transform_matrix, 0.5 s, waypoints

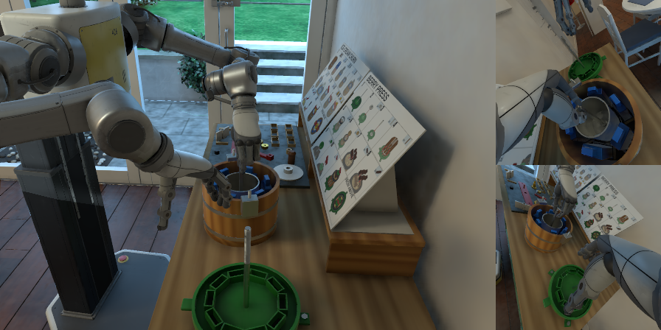R 461 -409 1056, 0 0 -100, 68 73 0, 104, tips 9 -10 133, 25 112 135, 6 113 135, -11 113 131. L 513 -119 990, -1 0 -100, -34 94 0, 6, tips 16 -34 134, 17 -67 135, 7 -47 79, -11 -43 71. Base. Camera 637 -931 1463, -11 86 -50, 99 14 2
right matrix: -0.730 0.683 0.000 0.461 0.683 0.730 0.002 -0.409 0.002 0.001 -1.000 1.056; gripper: 0.104; thumb: 0.009 -0.010 0.133; index: 0.025 0.112 0.135; middle: 0.006 0.113 0.135; ring: -0.011 0.113 0.131
left matrix: -0.940 -0.341 -0.007 0.513 -0.341 0.940 -0.002 -0.119 0.007 0.000 -1.000 0.990; gripper: 0.006; thumb: 0.016 -0.034 0.134; index: 0.017 -0.067 0.135; middle: 0.007 -0.047 0.079; ring: -0.011 -0.043 0.071
base: 0.000 0.000 0.000

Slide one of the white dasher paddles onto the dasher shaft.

right matrix: -0.730 0.684 0.002 0.462 0.684 0.729 0.005 -0.408 0.002 0.005 -1.000 1.056; middle: 0.007 0.113 0.135
left matrix: -0.942 -0.336 -0.004 0.512 -0.336 0.942 -0.001 -0.109 0.004 0.000 -1.000 1.040; gripper: 0.009; thumb: 0.016 -0.032 0.134; index: 0.017 -0.069 0.135; middle: 0.007 -0.047 0.080
